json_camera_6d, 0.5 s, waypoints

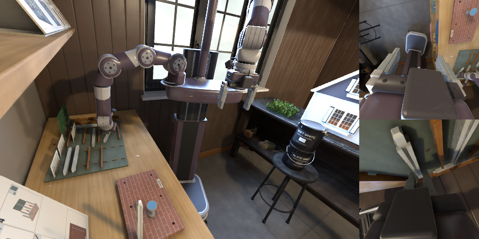R -446 63 1018, -29 26 92, -95 -21 -24, 22. L 201 -53 596, -11 88 46, -98 -3 -17, 94. Base. Camera 1448, 11 -88 -46
{"right": {"position": [-0.446, 0.063, 1.018], "rotation": [-0.132, 0.941, -0.313, -0.947, -0.212, -0.239], "gripper": 0.022}, "left": {"position": [0.201, -0.053, 0.596], "rotation": [0.139, 0.472, -0.870, -0.984, -0.032, -0.174], "gripper": 0.094}, "base": [0.000, 0.000, 0.000]}

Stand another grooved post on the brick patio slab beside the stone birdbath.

{"right": {"position": [-0.449, 0.065, 1.026], "rotation": [-0.131, 0.940, -0.314, -0.947, -0.212, -0.240], "gripper": 0.000}, "left": {"position": [0.201, -0.053, 0.596], "rotation": [0.139, 0.472, -0.871, -0.984, -0.032, -0.174], "gripper": 0.094}, "base": [0.000, 0.000, 0.000]}
